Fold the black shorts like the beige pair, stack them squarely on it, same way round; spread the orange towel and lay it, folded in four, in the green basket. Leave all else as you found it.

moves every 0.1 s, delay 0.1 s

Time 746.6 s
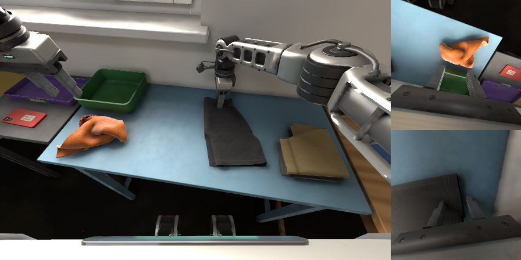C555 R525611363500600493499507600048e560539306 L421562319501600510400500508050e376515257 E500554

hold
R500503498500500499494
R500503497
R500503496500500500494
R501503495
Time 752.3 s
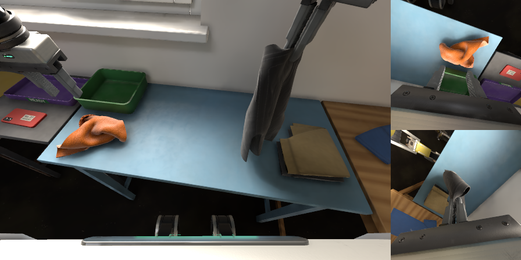C555 R542534312500600500430500572004e605500282 L421562319501600510400500508050e376514257 E500554

R514497493500489500500e511497487
R514497494500489500500e510495486
R514497494500489500500
R515498494500490499500
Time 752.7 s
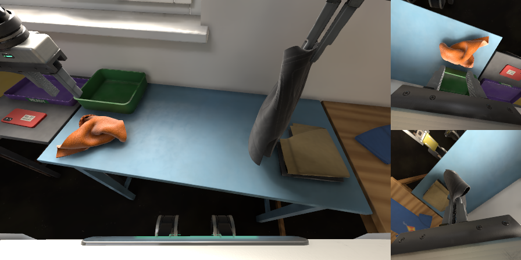C555 R548533309500600500420500559004e609500277 L421562319501599510400500508050e376514257 E500554

R516499495500490499500
R516500496500490500500
R516500496500490500500
R517500496500490500500
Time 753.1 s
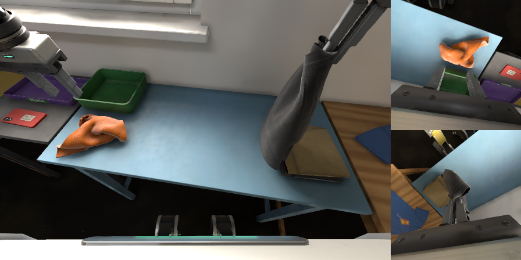C555 R555532307500600500412500547004e614502273 L421562319501600510400500508050e376514257 E500554

R517500496499491500500
R518500496499491500500
R518499496500491500500
R518499496500491499500
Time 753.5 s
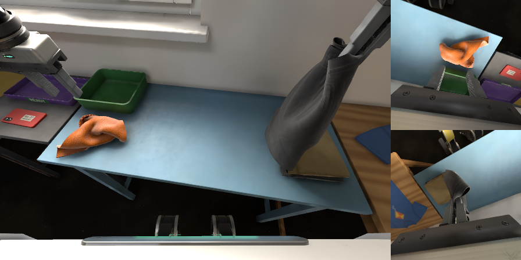C555 R562533305500600500406500534004e618506269 L421562319501600510400500508050e376514257 E500554

R517500496500492499500
R517500497500492500500
R517500497500493500500
R517499497500493500500
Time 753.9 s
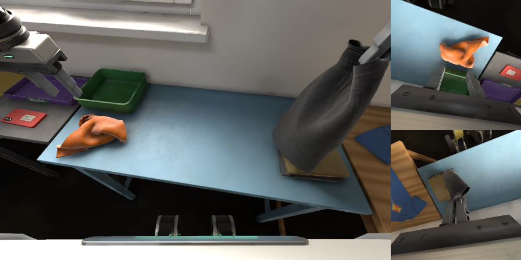C555 R570533303500600500403500522004e621509264 L421562319501600510400500508050e376514257 E500554

R516500497500493500500e506501486
R515500497500493500500e506499485
R511499498500495500500e504499489
hold
